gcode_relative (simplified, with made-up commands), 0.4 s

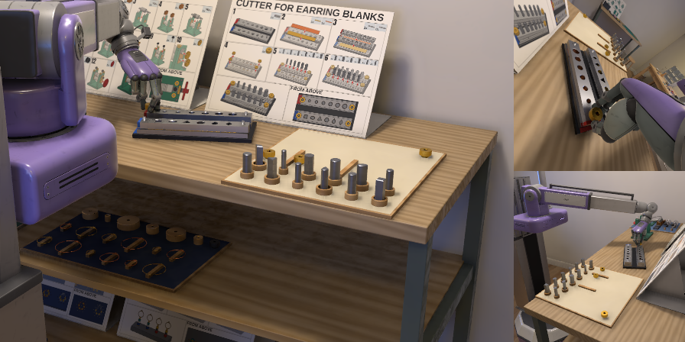R 687 207 51, -1 -3 -100, -34 -94 3, 16, tips 11 32 121, 24 64 123, 7 61 122, -8 29 65, -17 31 57. Base. Camera -864 -854 626, 83 42 -37, 45 -89 1

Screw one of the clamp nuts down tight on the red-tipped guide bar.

G91 G1 X-0.4 Y0.6 Z0.2 A-0.2 B-0.1 C-3.4 S0.6
M100 (thumb) 1.0 0.5 -0.7
